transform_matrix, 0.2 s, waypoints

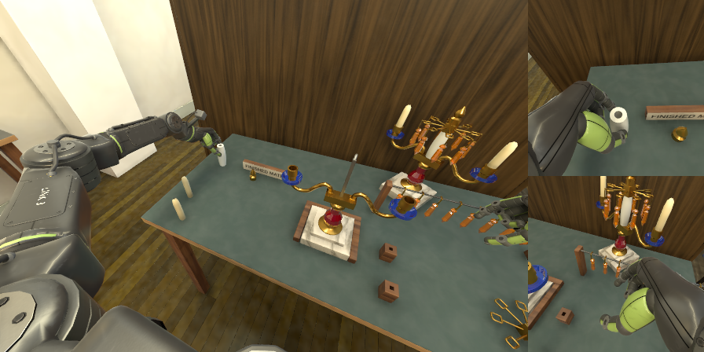R 519 -301 201, 0 50 -87, 100 0 0, 34, tips 15 13 124, 16 80 126, 6 43 74, -10 40 66, -21 39 59. L 631 461 112, 16 -47 -87, -94 -33 0, 12, tips 14 -28 124, 15 -68 125, 6 -44 64, -10 -41 57, -22 -41 52. Base. Head 24 42. Camera 100 35 570, 68 30 -67, 41 -91 0
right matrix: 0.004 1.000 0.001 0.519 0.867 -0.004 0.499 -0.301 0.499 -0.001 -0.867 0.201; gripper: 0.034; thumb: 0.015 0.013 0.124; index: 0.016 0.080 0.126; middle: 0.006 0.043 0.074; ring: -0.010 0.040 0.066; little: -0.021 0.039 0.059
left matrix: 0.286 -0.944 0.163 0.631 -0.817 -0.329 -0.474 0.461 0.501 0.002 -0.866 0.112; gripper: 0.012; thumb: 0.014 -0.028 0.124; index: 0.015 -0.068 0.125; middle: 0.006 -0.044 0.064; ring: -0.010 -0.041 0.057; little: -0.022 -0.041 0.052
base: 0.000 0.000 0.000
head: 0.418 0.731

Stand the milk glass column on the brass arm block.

right matrix: 0.004 1.000 0.002 0.519 0.866 -0.005 0.500 -0.302 0.500 0.000 -0.866 0.202; middle: 0.006 0.043 0.073; ring: -0.010 0.041 0.066
left matrix: 0.287 -0.944 0.164 0.609 -0.818 -0.331 -0.470 0.379 0.498 0.001 -0.867 0.177; gripper: 0.000; thumb: 0.017 -0.046 0.118; index: 0.018 -0.050 0.119; middle: 0.006 -0.045 0.062; ring: -0.011 -0.042 0.056; little: -0.021 -0.041 0.052
base: 0.000 -0.001 0.000
